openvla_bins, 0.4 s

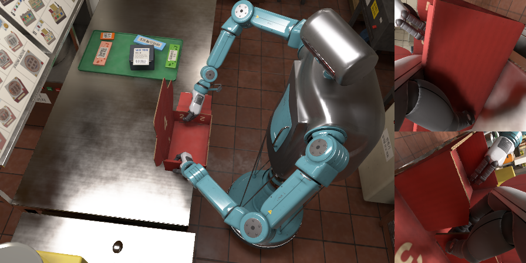R -44 -62 1497, -48 50 72, -12 77 -62, 1, tips 15 37 125, 22 52 126, 4 54 126. L -89 150 1375, -59 38 72, -12 84 -54, 4, tips 14 -34 124, 22 -53 125, 4 -53 125. Base. Camera 2115, 4 -54 -84

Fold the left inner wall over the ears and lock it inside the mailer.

129 130 132 127 137 122 0 129 141 125 127 122 125 128 123 126 127 134 133 128 128 128 0 128 128 128 128 128 128 128 128 128 128 128 128
